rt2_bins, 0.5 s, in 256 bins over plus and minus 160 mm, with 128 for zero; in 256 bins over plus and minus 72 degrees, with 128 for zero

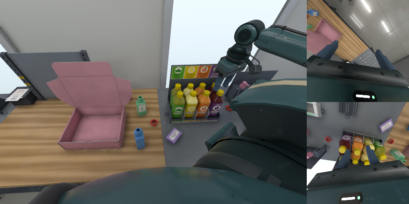R 266 -527 287, 3 -1 -100, 14 99 0, 46. L 382 337 664, 0 0 -100, 0 100 0, 110. Base. Head -36 46. Camera 94 -48 625, 56 -41 -72, -59 -81 0

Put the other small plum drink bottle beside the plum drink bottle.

1 128 128 128 128 128 128 149 128 128 128 128 128 128 0 128 128 128 128 128
